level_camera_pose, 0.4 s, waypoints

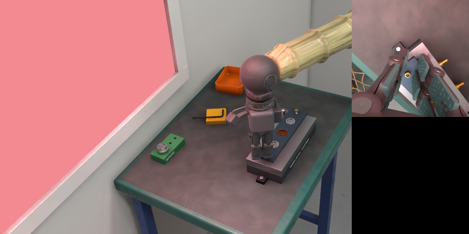R 104 857 904, 0 100 0, -1 0 100, 18. Camera 1746, -8 62 78, 99 13 0
R526714476500600500499500600018

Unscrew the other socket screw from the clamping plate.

R527714479500600500576500565018
